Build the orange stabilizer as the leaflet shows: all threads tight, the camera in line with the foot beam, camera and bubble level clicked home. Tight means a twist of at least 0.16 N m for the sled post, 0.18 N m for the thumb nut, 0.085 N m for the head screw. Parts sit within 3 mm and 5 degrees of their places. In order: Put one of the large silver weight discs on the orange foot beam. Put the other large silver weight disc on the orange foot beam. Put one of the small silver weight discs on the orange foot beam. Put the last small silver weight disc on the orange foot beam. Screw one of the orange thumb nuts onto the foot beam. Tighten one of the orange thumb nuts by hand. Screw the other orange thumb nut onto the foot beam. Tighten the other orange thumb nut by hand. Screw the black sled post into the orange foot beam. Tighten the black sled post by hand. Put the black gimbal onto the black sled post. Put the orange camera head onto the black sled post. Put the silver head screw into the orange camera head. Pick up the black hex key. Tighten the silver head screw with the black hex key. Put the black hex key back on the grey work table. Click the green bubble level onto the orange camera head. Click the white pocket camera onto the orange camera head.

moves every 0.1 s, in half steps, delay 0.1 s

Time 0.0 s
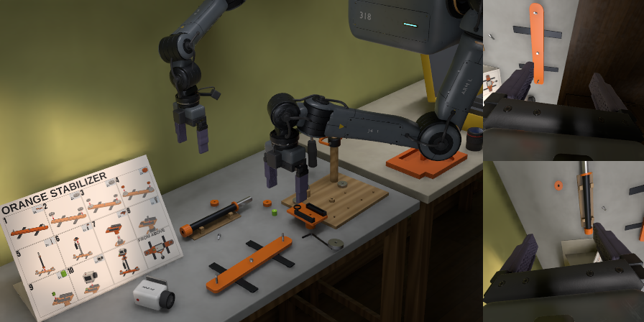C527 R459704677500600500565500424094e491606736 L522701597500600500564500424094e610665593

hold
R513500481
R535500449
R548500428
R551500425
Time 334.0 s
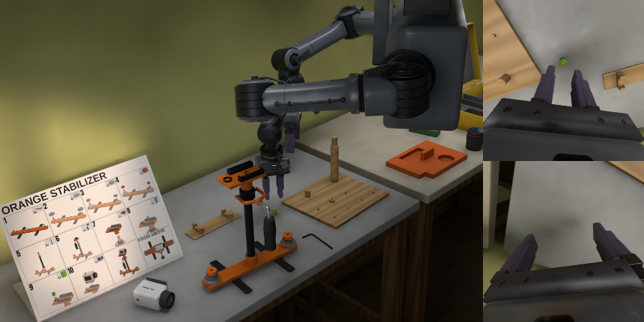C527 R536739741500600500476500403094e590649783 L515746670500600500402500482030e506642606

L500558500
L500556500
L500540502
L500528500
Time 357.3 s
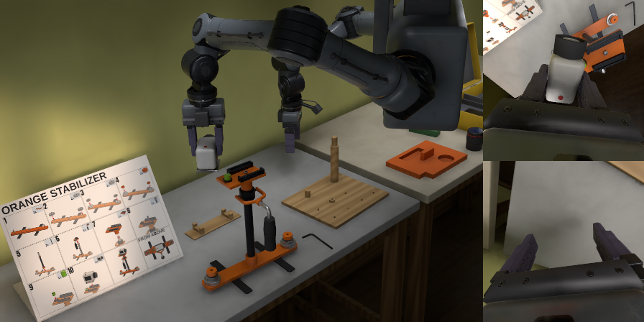C527 R536739741500600500476500403094e590649783 L479669600499600500597501476050e528586545

L580486526500592498500e528476487
L582498525500588500500e526482485
L563520519500566500500e512498488
L537536511500540498500e497510494
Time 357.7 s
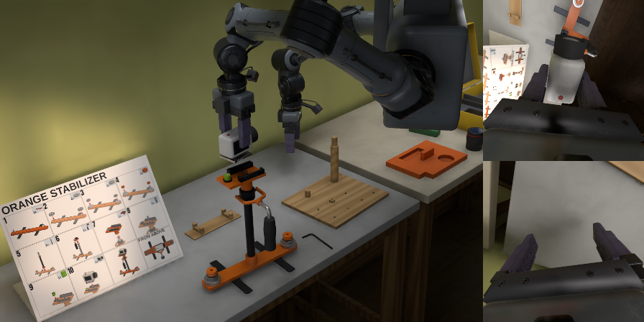C527 R536739741500600500476500403094e590649783 L495670604499600500564500423050e533583542

L515526505502518498500e495508497
L504508501
L500500500500500500500
hold
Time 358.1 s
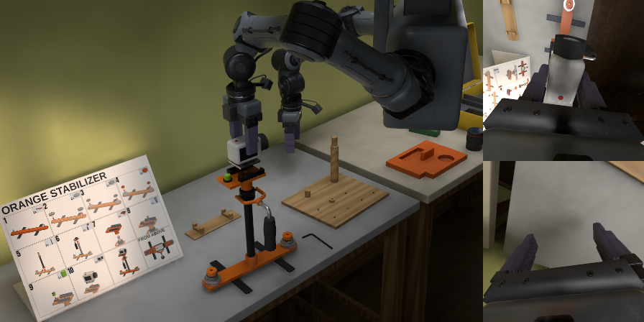C527 R536739741500600500476500403094e590649783 L498673605500600500557500418050e532584542

L498500500
L500514502
L500526502
L500518502500502500500
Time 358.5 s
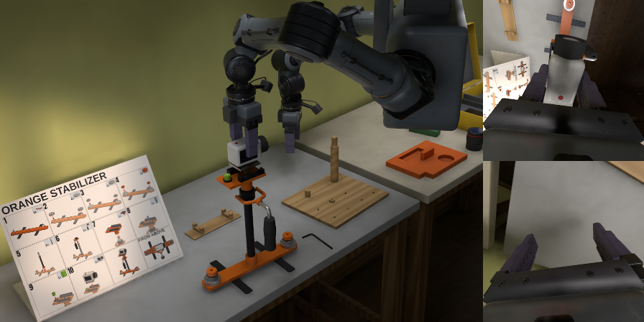C527 R536739741500600500476500403094e590649783 L498676605500600500557500418050e531585542

hold
hold
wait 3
L500498498
hold
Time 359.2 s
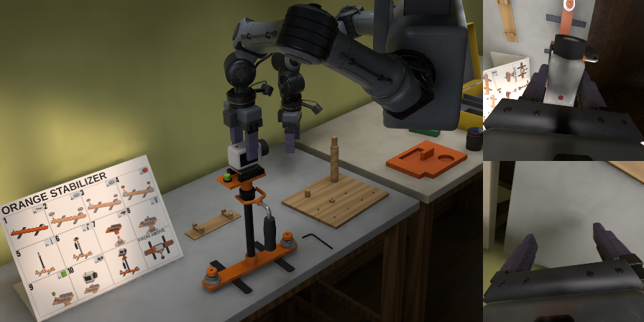C527 R536739741500600500476500403094e590649783 L498677605500600500556500417050e531585542

hold
hold
L500502500
L500506500
L500506500
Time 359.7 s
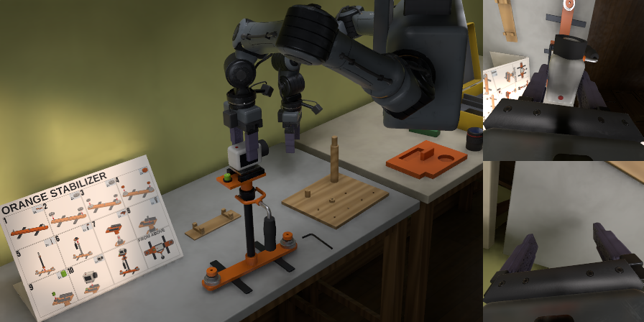C527 R536739741500600500476500403094e590649783 L498678605500600500556500417050e531586542

L500504500
hold
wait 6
L498502498
L498506498
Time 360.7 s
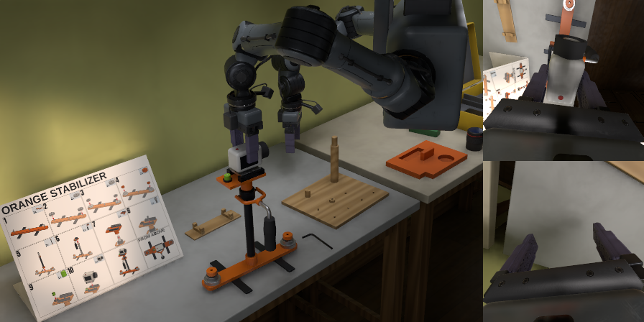C527 R536739741500600500476500403094e590649783 L498679605500600500556500417050e530586542

L500510500
L500514500
L500518498
L500520498
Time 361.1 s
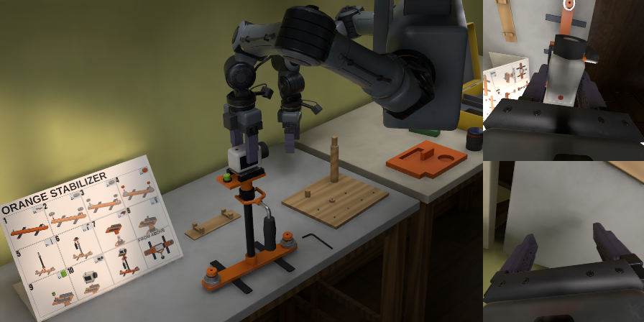C527 R535739740500600500476500403094e590648783 L498679605500600500556500417050e530586542

L500522498
L500520498
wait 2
L500516498
L500510498
L500506498
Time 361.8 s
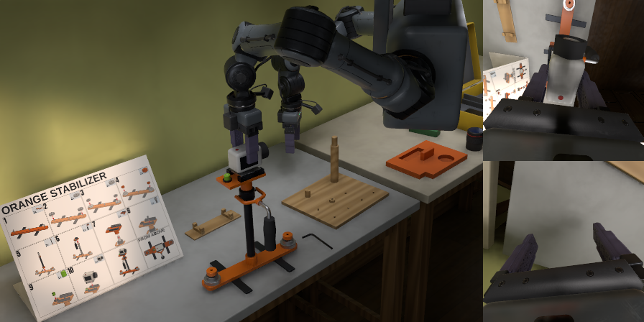C527 R536739741500600500476500403094e590649783 L498679605500600500556500417050e530587542

L500502498
L500496498
L498492498
hold
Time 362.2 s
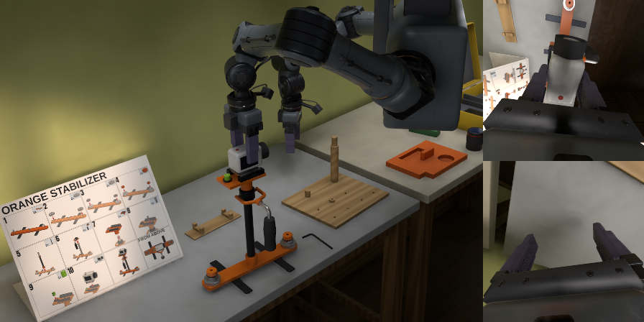C527 R536739741500600500476500403094e590649783 L498679605500600500556500417050e530587542

hold
hold
L500494500500500500518
hold
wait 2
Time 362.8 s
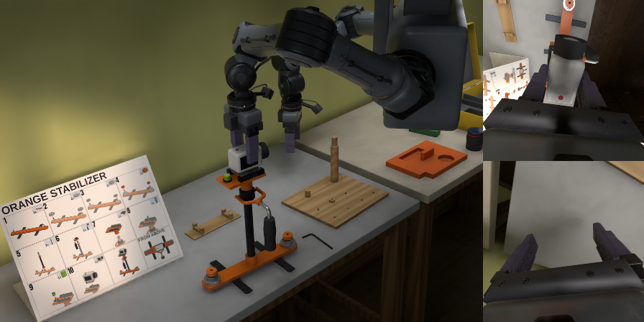C527 R536739741500600500476500403094e590648783 L498679605500600500556500417051e530587542

hold
hold
hold
hold
hold
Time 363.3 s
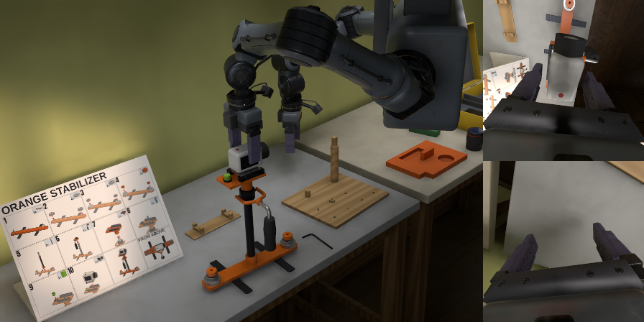C527 R536739741500600500476500403094e590649783 L498678605500600500556500417068e530586542

hold
hold
L500502500
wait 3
L500464500
